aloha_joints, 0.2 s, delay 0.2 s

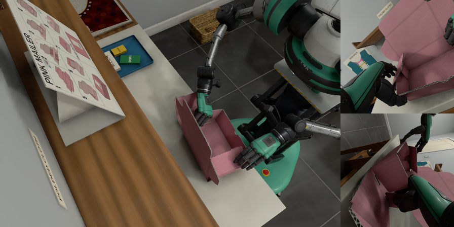R joints 17 51 -36 114 62 -31 -67, 482 -122 840, 66 7 -75, 4 99 13, 0, tips 11 38 124, 21 50 125, 4 49 125, -13 50 121, -28 51 109. L joints -16 19 -27 136 -33 -56 43, 413 117 882, 48 0 -88, -88 -5 -48, 76, tips 15 -5 125, 21 -101 125, 4 -91 125, -12 -91 122, -28 -94 108. Torso joints 275. Base. Camera 876 307 1884, -27 -43 -86, -86 52 1
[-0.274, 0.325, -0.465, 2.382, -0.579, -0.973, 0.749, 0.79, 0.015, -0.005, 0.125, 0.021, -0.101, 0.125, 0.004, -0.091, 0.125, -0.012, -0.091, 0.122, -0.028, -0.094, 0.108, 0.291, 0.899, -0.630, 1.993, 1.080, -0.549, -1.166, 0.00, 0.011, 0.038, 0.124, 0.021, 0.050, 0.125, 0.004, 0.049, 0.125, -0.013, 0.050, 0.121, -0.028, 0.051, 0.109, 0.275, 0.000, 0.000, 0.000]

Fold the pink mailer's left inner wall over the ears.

[-0.222, 0.272, -0.492, 2.359, -0.607, -1.068, 0.704, 0.57, 0.015, -0.012, 0.125, 0.021, -0.094, 0.126, 0.004, -0.088, 0.125, -0.012, -0.089, 0.121, -0.028, -0.091, 0.109, 0.294, 0.896, -0.635, 1.980, 1.093, -0.546, -1.176, 0.00, 0.019, 0.073, 0.106, 0.019, 0.034, 0.118, 0.005, 0.036, 0.117, -0.012, 0.046, 0.119, -0.027, 0.050, 0.109, 0.275, 0.000, 0.000, 0.000]
